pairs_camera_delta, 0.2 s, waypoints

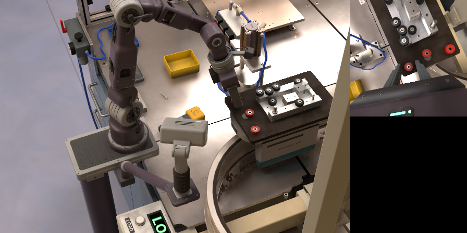R 180 -58 1736, 31 60 74, 18 72 -67, 43. Camera 1457, -4 -68 -74

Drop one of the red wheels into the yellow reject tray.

position x=+0 y=+1 z=+2 rotation rx=+0.1 ry=+0.1 rz=+0.0
